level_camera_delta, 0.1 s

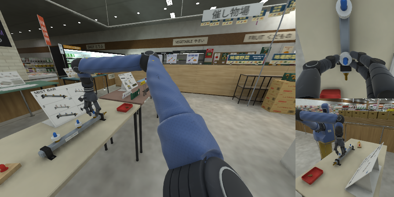R -415 378 673, 0 100 0, -91 0 42, 26, tips 0 -25 176, 15 24 177, -15 24 178. Camera 467, 0 35 94, 100 0 0

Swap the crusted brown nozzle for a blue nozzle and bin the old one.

R500500502501549500485t500514495i500491497m500488496
